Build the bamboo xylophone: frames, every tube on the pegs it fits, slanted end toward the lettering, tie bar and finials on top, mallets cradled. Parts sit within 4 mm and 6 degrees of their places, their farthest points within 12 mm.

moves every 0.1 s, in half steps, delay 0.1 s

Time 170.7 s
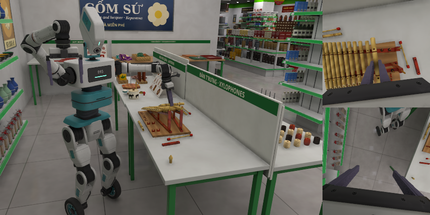C518 R385574567500600500593500538128e327531609 L521641692520598505528500404017e493587761

L500502500500500500500
hold
L500502500
L498512501
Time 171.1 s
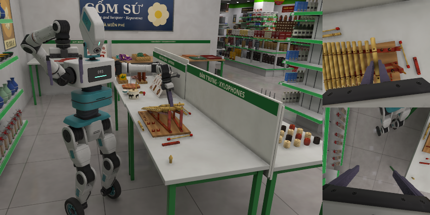C518 R385574567500600500593500538128e327531609 L521641691520598505528500404017e493587761

L498524501502500499500
L498532501
L500532500
L500528500
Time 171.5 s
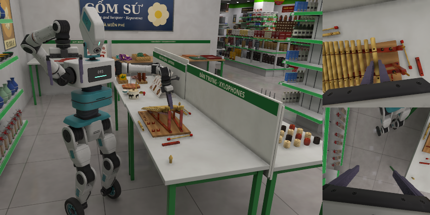C518 R385574567500600500593500538128e327531609 L521647692520598506528500404017e493589761

L500520500
L500510500
hold
hold
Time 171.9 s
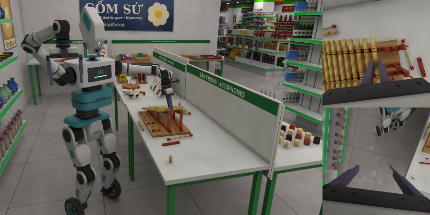C518 R385574567500600500593500538128e327531609 L521650692520598506528500404017e493590761

hold
L500500500500500500510
L500500500500500500505
hold
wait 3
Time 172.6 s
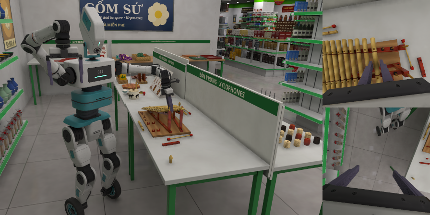C518 R385574567500600500593500538128e327531609 L521650692521598506528500404022e493590761

hold
hold
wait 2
L500472500500500500505
L500446504500498500509
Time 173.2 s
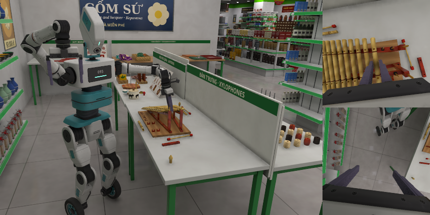C518 R385574567500600500593500538128e327531609 L521648692520598506528500404022e493590761

L507440524499488503500
L515450549499476503500
L525474583499460505500
L532498606497446506500
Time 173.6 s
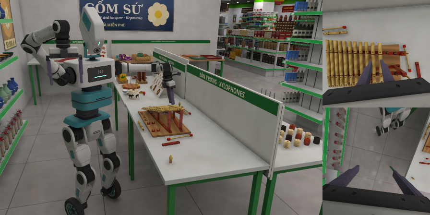C518 R385574567500600500593500538128e327531608 L524637702517598508544500410031e493586767

L535518619495442507500e483502582
L536528620494442506500
L537532618496440505500
L536536616494440506500
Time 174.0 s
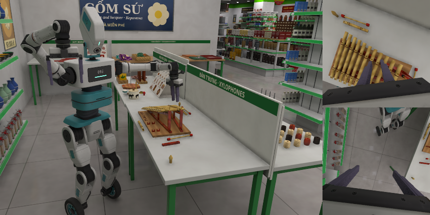C518 R385574567500600500593500538128e327531608 L532643728508599510579500439031e488588785

L536536616493442504500
L536536616495442503500
L536538613494442501500
L537542610493444500500
